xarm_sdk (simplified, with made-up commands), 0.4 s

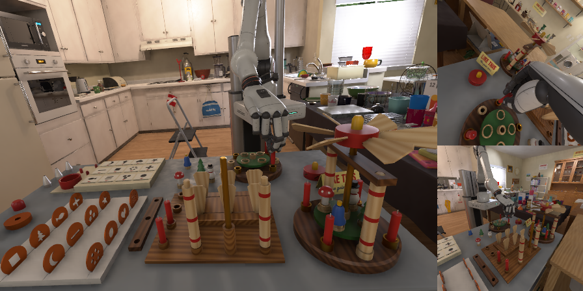R 554 -185 111, 4 1 -100, 99 10 4, 2, tips 21 55 176, 34 80 178, 9 76 178, -15 61 79, -31 59 72. Base. Camera 1154 -481 371, -92 19 -35, 23 97 -8
arm.set_servo_cartesian([553.9, -184.6, 111.2, 177.8, -0.2, 95.8])
arm.set_gripper_position(14)
arm.move_thumb(21.5, 54.7, 176.4)
arm.move_index(33.6, 79.9, 177.9)
arm.move_middle(9.0, 76.5, 178.0)
arm.move_ring(-14.6, 61.1, 79.0)
arm.move_little(-31.4, 59.3, 72.2)
base.move(0.0, 0.0, 0.0)

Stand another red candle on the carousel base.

arm.set_servo_cartesian([553.9, -185.0, 100.8, 178.1, -0.1, 95.8])
arm.set_gripper_position(3)
arm.move_thumb(22.4, 63.5, 173.5)
arm.move_index(33.0, 74.6, 175.6)
arm.move_middle(8.9, 73.3, 176.5)
arm.move_ring(-15.0, 61.5, 78.5)
arm.move_little(-30.3, 59.4, 72.4)
base.move(0.0, -0.1, 0.0)
